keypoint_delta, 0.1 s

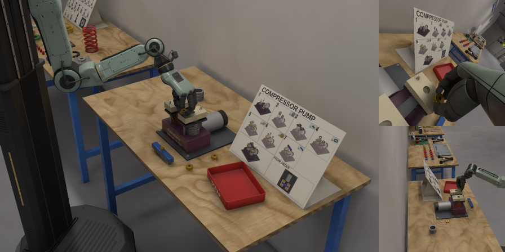R -27 911 1549, -1 100 -1, 76 0 -65, 19, tips 20 36 148, 31 75 149, 7 72 149, -13 50 71. Base. Camera 1103, 0 54 84, 100 1 0

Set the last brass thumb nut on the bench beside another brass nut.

R499500499511499487495499517t501516495i499491497m500493497r500501498 B500500500
